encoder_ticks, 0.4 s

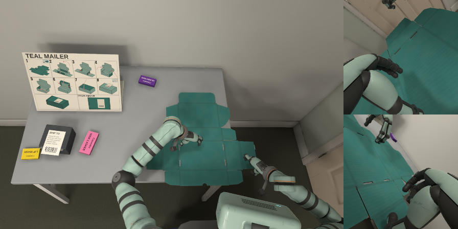R joints 18 60 -14 144 58 -77 56, 426 -191 856, 23 12 -97, 86 44 26, 29, tips 13 11 91, 13 67 92, 5 37 63. L joints 61 36 -34 91 107 -93 -8, 536 61 836, 0 -1 -100, -9 100 -1, 71, tips 13 2 105, 18 -81 106, 4 -81 106. Torso joints 169. Base. Camera 79 243 1974, 47 -8 -88, -3 -100 7
2257,2733,1885,3689,2711,1176,2688,29,13,11,91,13,67,92,5,37,63,2745,2456,1657,3081,3267,986,1963,71,13,2,105,18,-81,106,4,-81,106,169,0,0,2048

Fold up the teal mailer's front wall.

2243,2321,1894,3688,2647,840,2602,29,13,11,91,13,68,92,6,37,62,2727,2434,1658,3042,3240,1004,1915,70,12,2,105,18,-81,106,4,-81,106,168,0,0,2048
